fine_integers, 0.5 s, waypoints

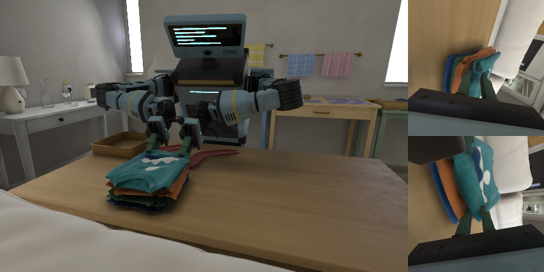R 589 -79 90, 84 9 -53, 53 -2 85, 22. L 590 39 90, 85 -6 -53, 53 0 85, 22. Base. Camera 1246 309 354, -92 -28 -27, -29 96 0
58950,-7914,9024,16036,16635,9858,2160,59028,3856,8973,16192,15675,8306,2155,0,0,0

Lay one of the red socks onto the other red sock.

56358,-7844,9334,16037,16657,9842,2460,56419,4000,9400,16198,15652,8292,2455,0,6,0
